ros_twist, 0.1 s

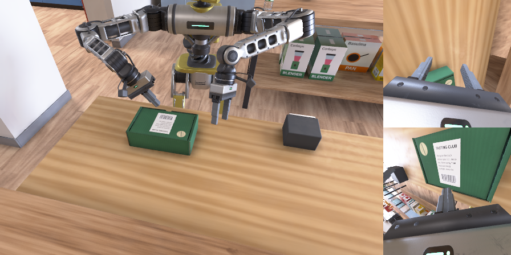R 453 -137 140, -4 57 -82, 6 -82 -57, 0. L 541 106 160, 42 -4 -91, 80 -46 39, 70. Base. Camera 1183 76 711, -73 -8 -68, -11 99 0

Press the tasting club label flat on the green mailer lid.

right_twist: {linear: {x: -0.048, y: -0.223, z: 0.063}, angular: {x: -0.53, y: 0.00, z: -0.28}}
right_gripper: {position: 0.031}
left_twist: {linear: {x: 0.000, y: 0.000, z: 0.000}, angular: {x: 0.00, y: 0.00, z: 0.00}}
left_gripper: {position: 0.070}
cmd_vel: {linear: {x: 0.000, y: 0.000}, angular: {z: 0.00}}
